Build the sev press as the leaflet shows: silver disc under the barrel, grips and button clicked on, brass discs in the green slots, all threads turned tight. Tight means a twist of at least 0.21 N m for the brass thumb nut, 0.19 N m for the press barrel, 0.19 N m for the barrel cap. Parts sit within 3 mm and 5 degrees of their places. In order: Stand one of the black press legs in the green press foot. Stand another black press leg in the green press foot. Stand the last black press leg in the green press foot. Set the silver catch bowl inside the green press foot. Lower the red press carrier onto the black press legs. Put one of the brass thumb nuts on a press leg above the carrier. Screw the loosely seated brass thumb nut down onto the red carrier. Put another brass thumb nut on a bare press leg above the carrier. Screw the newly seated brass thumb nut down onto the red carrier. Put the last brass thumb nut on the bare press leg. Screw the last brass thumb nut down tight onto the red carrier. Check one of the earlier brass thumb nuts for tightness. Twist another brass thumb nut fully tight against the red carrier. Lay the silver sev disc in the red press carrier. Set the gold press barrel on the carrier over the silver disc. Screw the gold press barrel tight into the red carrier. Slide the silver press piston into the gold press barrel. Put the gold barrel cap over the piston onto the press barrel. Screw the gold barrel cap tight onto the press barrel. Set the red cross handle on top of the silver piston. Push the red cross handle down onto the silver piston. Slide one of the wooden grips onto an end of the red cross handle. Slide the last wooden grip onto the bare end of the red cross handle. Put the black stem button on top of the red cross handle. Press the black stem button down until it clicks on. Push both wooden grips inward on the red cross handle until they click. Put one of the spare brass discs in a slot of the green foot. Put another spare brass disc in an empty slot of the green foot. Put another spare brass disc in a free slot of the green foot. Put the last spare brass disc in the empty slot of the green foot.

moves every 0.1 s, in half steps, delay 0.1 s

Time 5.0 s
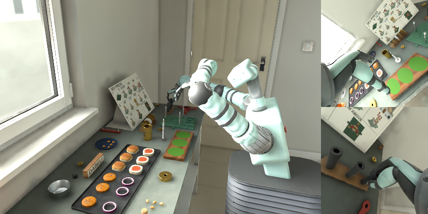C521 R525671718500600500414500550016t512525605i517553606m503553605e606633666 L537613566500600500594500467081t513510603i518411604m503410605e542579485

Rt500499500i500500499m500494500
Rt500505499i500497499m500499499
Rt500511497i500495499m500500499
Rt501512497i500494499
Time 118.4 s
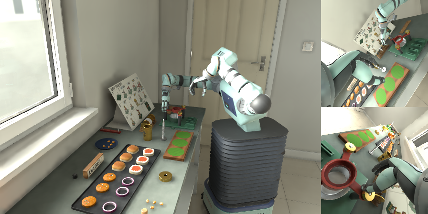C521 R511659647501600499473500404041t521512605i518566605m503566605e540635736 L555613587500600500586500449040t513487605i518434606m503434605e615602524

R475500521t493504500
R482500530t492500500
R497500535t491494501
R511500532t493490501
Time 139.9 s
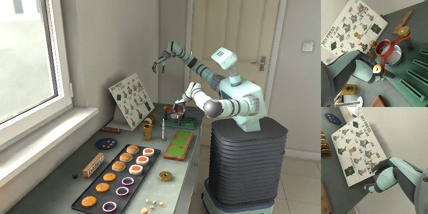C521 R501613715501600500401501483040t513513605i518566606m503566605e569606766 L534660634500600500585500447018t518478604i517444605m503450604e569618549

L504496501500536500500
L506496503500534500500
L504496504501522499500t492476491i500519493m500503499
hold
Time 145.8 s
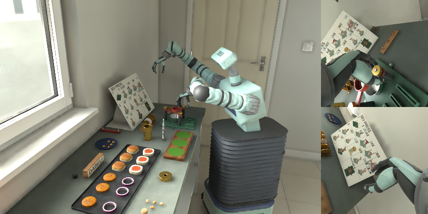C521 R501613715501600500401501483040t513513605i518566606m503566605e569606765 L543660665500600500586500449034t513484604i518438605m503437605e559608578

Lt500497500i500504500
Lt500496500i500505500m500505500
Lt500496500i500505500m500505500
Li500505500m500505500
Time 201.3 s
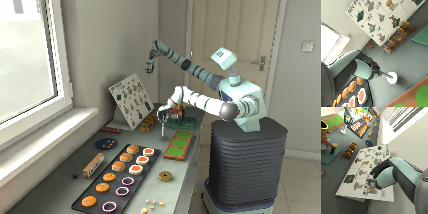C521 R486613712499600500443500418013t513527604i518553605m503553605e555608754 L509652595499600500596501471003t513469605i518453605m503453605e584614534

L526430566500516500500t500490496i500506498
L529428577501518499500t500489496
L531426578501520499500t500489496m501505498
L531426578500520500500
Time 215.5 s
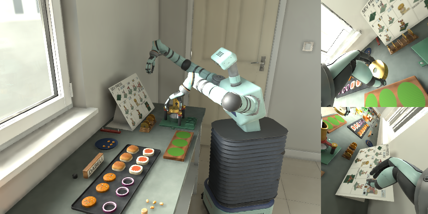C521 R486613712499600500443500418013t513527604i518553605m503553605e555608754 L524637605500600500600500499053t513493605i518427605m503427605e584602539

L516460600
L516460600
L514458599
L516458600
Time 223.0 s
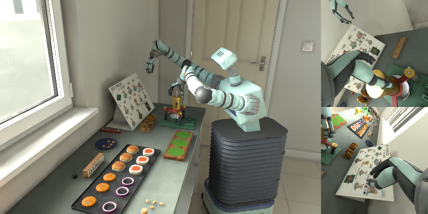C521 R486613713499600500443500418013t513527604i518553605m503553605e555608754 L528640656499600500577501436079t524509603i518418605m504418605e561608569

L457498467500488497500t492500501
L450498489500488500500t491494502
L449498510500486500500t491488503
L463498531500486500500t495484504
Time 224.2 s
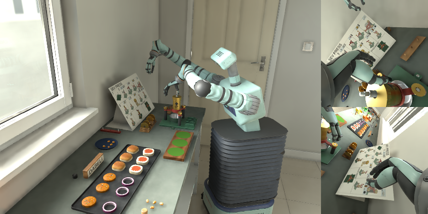C521 R486613713499600500443500418013t513527604i518553605m503553605e555608755 L525640662500600500591500459064t521495605i518418605m504418605e561602579

L508498445500488500500t494512498
L487498447500488500500t493507499
L469498454500488500500t492501500
L455498472500488500500t491495501
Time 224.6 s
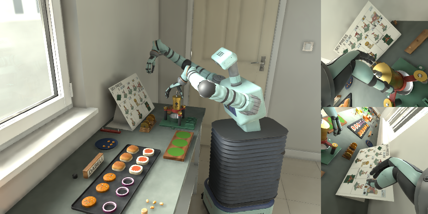C521 R487613712499600500443500418013t513527604i518553605m503553605e555608754 L524640650499600500595501470081t519517601i518418605m504418605e564600570

L450498492500488500500t491489503
L454500514500486500500t497487503
L466500534500486500500t503488503
L489498544500486500500t507490503
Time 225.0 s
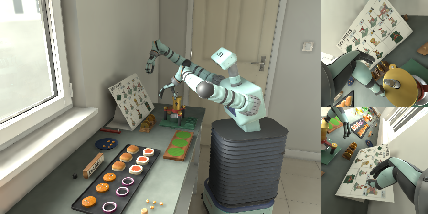C521 R486613712500600500443500418013t513527604i518553605m503553605e555608754 L514640651500600500598500478075t502505603i518418605m504418605e562601576

L508498546500486503500t511493503
L529498539500484503500t514500502
L545498526501484501500t514507501
L554500504501486501500t510512499
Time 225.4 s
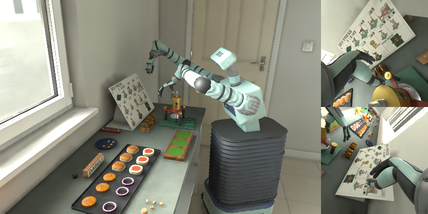C521 R486613713499600500443500418013t513527604i518553605m503553605e555608755 L517640660500600500599500489060t515490606i518418605m504418605e562597584

L553498481500488500500t504515498
L543498463500488500500t497514498
L531498455500488500500t495512498
L532500467t492509498
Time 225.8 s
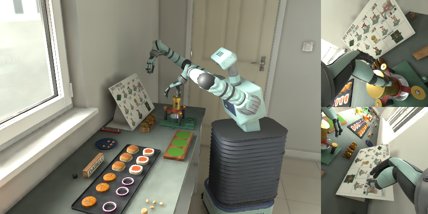C521 R486613713499600500443500418013t513527604i518553605m503553605e555608754 L526640654499600500600501499077t524507604i518418605m504418605e566592580

L532502486t491503499e503500489
L523500499500500500500t492498500e499502501
Lt495495501e497504503
Lt497495501
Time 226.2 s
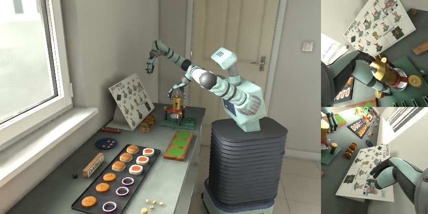C521 R486613713499600500443500418013t513527604i518553605m503553605e555608754 L530641653499600500600501499078t513508604i518418605m504418605e566591578

Lt499496501
L503498497t500495501i500503500m500502500
Lt500494501m500501500
L503498497t500486501i500508501m500504500
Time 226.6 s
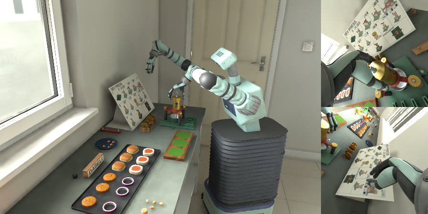C521 R486613713499600500443500418013t513527604i518553605m503553605e555608754 L530641653499600500600501499071t513503605i518419605m504419605e566591578

Lt500497500i500503500m500504500
Lt500498500i500503500m500505500
Lt500505499i500502499m500505500
Li500503500m500505500
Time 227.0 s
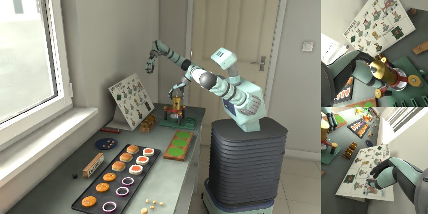C521 R486613713499600500443500418013t513527604i518553605m503553605e555608754 L530641652499600500600501499060t513498605i518425606m504424605e566591578

Li500504500m500505500
Li500505500m500505500
Li500499500m500505500
Lt500492501i500503500m500502500
Lt501482501i500509500m500504499
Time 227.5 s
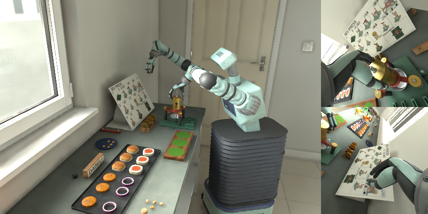C521 R486613713499600500443500418013t513527604i518553605m503553605e555608754 L530641652499600500600501499059t513499605i518427606m504429606e566591578

Lt501473498i499516498m500508498
Lt501474497i499517498m500509498
Lt502474496i499518497m500511498
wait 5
L504496498500514500500
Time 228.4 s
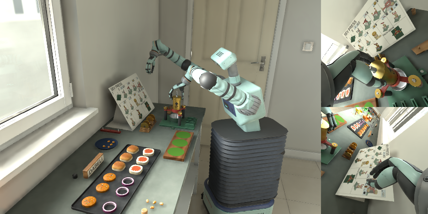C521 R486613713499600500443500418013t513527604i518553605m503553605e555608754 L530641652499600500600501499053t512494605i518429605m503429605e566591578

L504496498500528500500
L503496497500534500500
L504496498500534500500t498474496i500518498
L503496500500526500500
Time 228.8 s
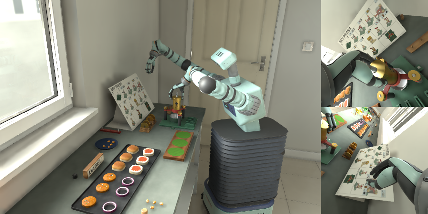C521 R486613712499600500443500418013t513527604i518553605m503553605e555608754 L530641652500600500597500477052t516494605i517429605m502430605e565597572

L503496500500518500500
L504496498501514501500t495474496
L504496498501514501500
L504496498500514500500
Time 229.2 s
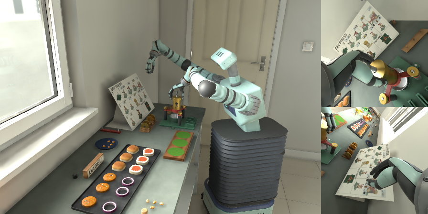C521 R486613713499600500443500418013t513527604i518553605m503553605e555608754 L530641652499600500594501466052t516494605i517429605m502430605e564600570

L504496498500512500500t493474496i501519498m502509498
L504496498500500500500
hold
hold
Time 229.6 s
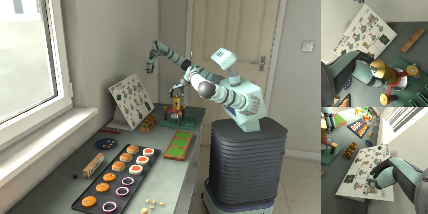C521 R486613713499600500443500418013t513527604i518553605m503553605e555608754 L530641652500600500593500465052t515494605i517429605m503430605e564600570

hold
Lt493474496
hold
L504496498500512500500
L503496500500524500500
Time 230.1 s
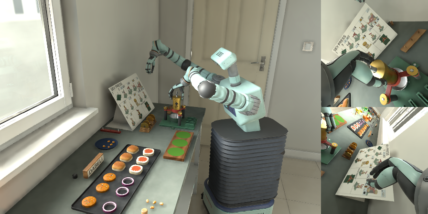C521 R486613713499600500443500418013t513527604i518553605m503553605e555608754 L530641652500600500594500465052t514494605i518429605m503429605e564600570

L503496500500522500500
hold
Lt492474496
L504496498500504500500
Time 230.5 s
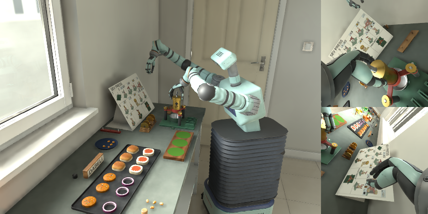C521 R486613712499600500443500418013t513527604i518553605m503553605e555608754 L530641652500600500589500455052t515494605i517429605m503430605e563603568

L504496498
Lt496477497i501517498m501509499
Lt496489500i501508500m501504500
Lt499500500i500499500m500499500
Lt499501500
Lt499501500i500498500m500498500
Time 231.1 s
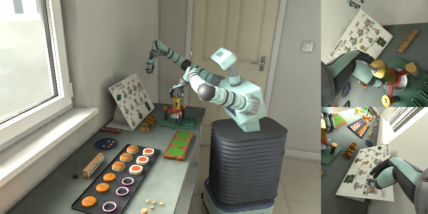C521 R486613713499600500443500418013t513527604i518553605m503553605e555608754 L530641652500600500589500454055t515496605i517427605m503429605e563603568

Lt500502500i500498500m500498500
Lt500504500i500497500m500496500
Lt499508500i500491500m501489500
Lt498506500i500492500m501491500
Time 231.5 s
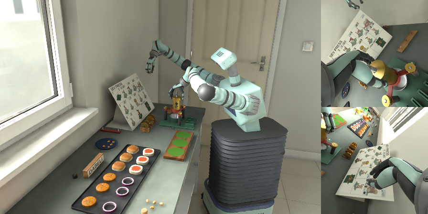C521 R486613713499600500443500418013t513527604i518553605m503553605e555608754 L530641652500600500588500453060t515498605i517425605m502426605e563603568

Li501495500
hold
hold
L503476500
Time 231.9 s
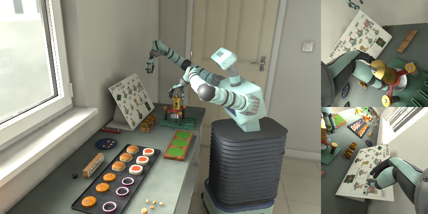C521 R486613713499600500443500418013t513527604i518553605m503553605e555608754 L530641652500600500588500453074t513504605i518417605m503417605e563603568

L503452500t499499500i500502500m500503500
L504432498t500493500i500508500m500508500
L504424498t500490500i500511500m500512500
L503436497t500491500i500511500m500512500
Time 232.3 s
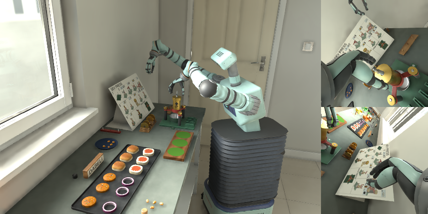C521 R486613713499600500443500418013t513527604i518553605m503553605e555608754 L530628652500600500588500453061t513498605i518424606m503425605e566597569

L503458497t500492499i500511500m500512500
L501478499t500491499i500511500m500507500
Lt500491500i500505500m500505500
Lt499500500m500501500
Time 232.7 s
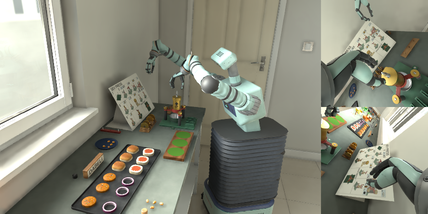C521 R486613713499600500443500418013t513527604i518553605m503553605e555608754 L530623652500600500588500453041t513489604i518436606m503435605e567594570

Lt500494499i500505499m500505499
Lt500498500i500502500m500502500
Lt500495500i500504500m500502500 B501503497
Lt501486498i500509498m500505499 B506510488
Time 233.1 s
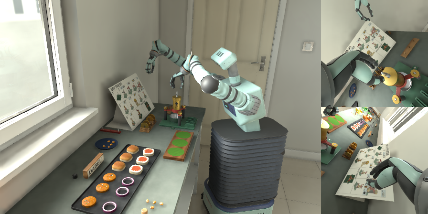C521 R486613713499600500443500418013t513527604i518553605m503553605e555608754 L530623653500600500588500453033t513484604i518439605m503438605e567594570

Lt500499500i500499500m500499500 B513521475
Lm500499500 B519531463
B525540453
B529547446
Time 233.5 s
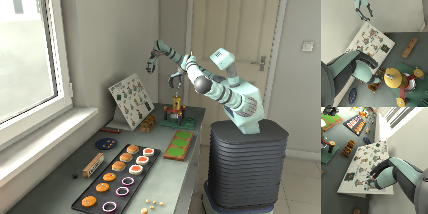C521 R488613716499600500434500425013t513527604i518553605m503553605e560608750 L525623652500600500583500444030t513482604i518439605m503439605e552594565

B532551441
B534552438
B534552438
B531549442
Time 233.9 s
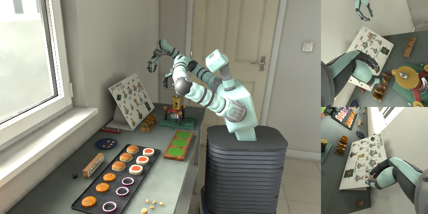C521 R490613721499600500421500438013t513527604i518553605m503553605e568608741 L515623650500600500571500429031t513483604i518439605m503439605e526594561

B527543448
B523536457
B517528468
B510517480
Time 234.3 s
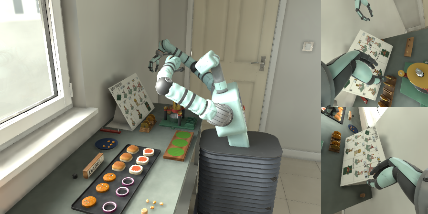C521 R492613724500600501414500449013t513527604i518553605m503553605e573608734 L507623651500600500561500420031t513483604i518439605m503439605e507594561

hold
hold
hold
hold
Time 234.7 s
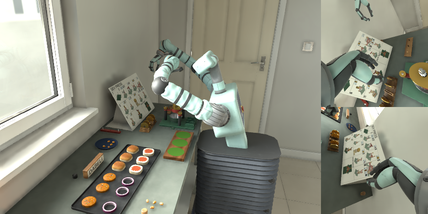C521 R494613725499600500413499451013t513527604i518553605m503553605e574608733 L508623652499600500559500420031t513483604i518439605m503439605e505594561

hold
hold
hold
hold
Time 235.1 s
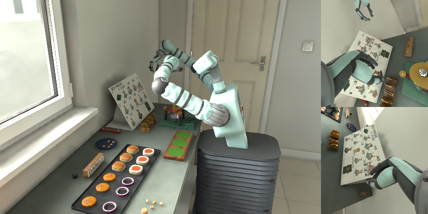C521 R493613725500600500413500450013t513527604i518553605m503553605e573608733 L507623652500600500560500420031t513483604i518439605m503439605e505594561

hold
hold
L488506486500506503500
L472516477500512503500
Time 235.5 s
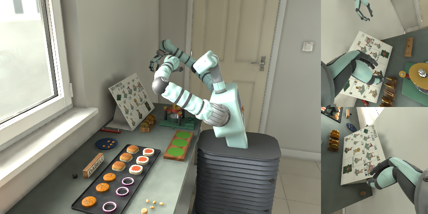C521 R493613725499600500413500450013t513527604i518553605m503553605e573608733 L506624651499600500558500419031t513483604i518439605m503439605e504595560

L455524463500518506500
L444534455499524507500
L435540450497528509500
L432542447499528510500
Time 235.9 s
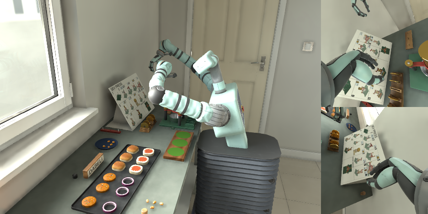C521 R493613725499600500413500450013t513527604i518553605m503553605e573608733 L496630644495600500546502411031t513483604i518439605m503439605e501603553

L431542445499528510500
L431542445496530510500
L431542445496530510500
L432542447499530510500
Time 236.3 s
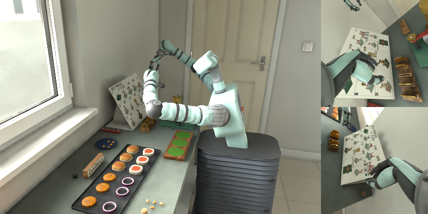C521 R493613725499600500413500450013t513527604i518553605m503553605e574608733 L478641631487599500522503402031t513483604i518439605m503439605e498620539

L432542447499530510500
L431544445497530511500
L429544447497530511500
L429544447497528511500
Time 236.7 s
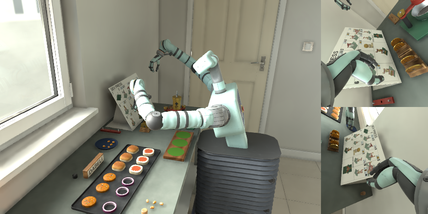C521 R493613725499600500413500450013t513527604i518553605m503553605e574608733 L464650621481598503502503400031t513483604i518439605m503439605e498629534

L435548450497528509500
L442554454497526509500
L449558460497522509500
L461556469499516507500
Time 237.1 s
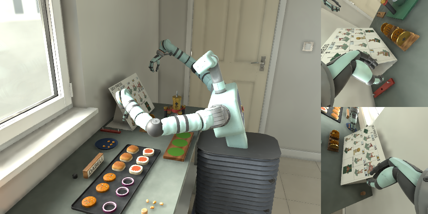C521 R493613725499600500413500450013t513527604i518553605m503553605e574608733 L448664610476597506479501402031t513483604i518439605m503439605e499639533

L477540478499510507500
L488524486499506504500
L496508493
hold
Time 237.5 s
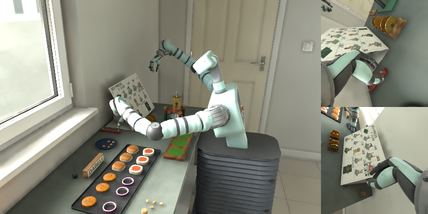C521 R493613725499600500413500450013t513527604i518553605m503553605e574608733 L443671607474596507474500403031t513483604i518439605m503439605e499643534

hold
hold
hold
L503496500
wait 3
L489502506
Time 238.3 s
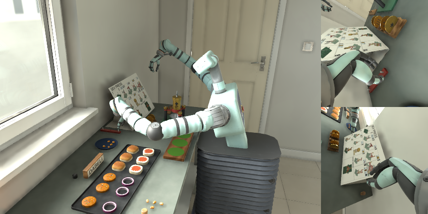C521 R493613725499600500413500450013t513527604i518553605m503553605e574608733 L443670607474596507474500403031t513483604i518439605m503439605e499643534

L474506513
L460512522
L451516528
L455516527500502503500
